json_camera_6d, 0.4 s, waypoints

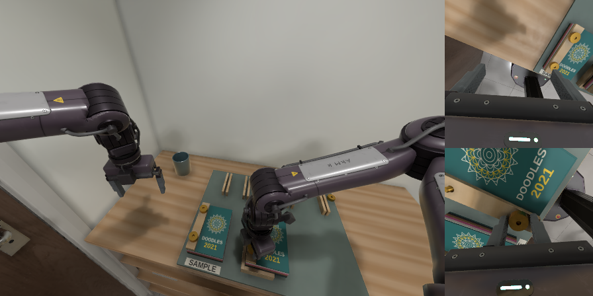R 96 315 510, -1 80 60, 30 57 -76, 37. L -244 129 489, 0 80 60, 99 -6 9, 110. Base. Camera 660, 0 -80 -60
{"right": {"position": [0.096, 0.315, 0.510], "rotation": [0.955, -0.172, 0.240, 0.295, 0.574, -0.764], "gripper": 0.037}, "left": {"position": [-0.244, 0.129, 0.489], "rotation": [-0.107, -0.593, 0.798, 0.994, -0.062, 0.087], "gripper": 0.110}, "base": [0.000, 0.000, 0.000]}

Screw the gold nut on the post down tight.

{"right": {"position": [0.096, 0.316, 0.509], "rotation": [0.955, -0.172, 0.240, 0.295, 0.573, -0.764], "gripper": 0.032}, "left": {"position": [-0.243, 0.129, 0.489], "rotation": [-0.107, -0.594, 0.798, 0.994, -0.062, 0.087], "gripper": 0.110}, "base": [0.000, 0.000, 0.000]}
